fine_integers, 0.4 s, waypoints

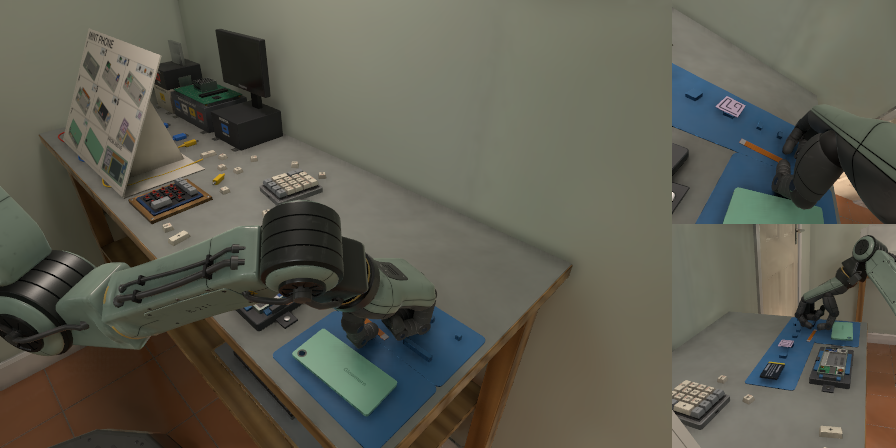R 404 -471 5, 6 6 -100, 93 -37 3, 3, tips 22 41 128, 24 73 131, 8 52 89, -13 48 80. Camera 40 -660 461, 67 48 -56, 58 -82 -2
40385,-47109,495,-25791,-17602,-1298,265,2212,4053,12840,2406,7251,13056,798,5206,8922,-1339,4823,7993

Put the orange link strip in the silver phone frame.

40356,-47102,-415,-25957,-17389,-1282,269,2218,4040,12846,2406,7240,13046,796,5218,8903,-1338,4815,7950
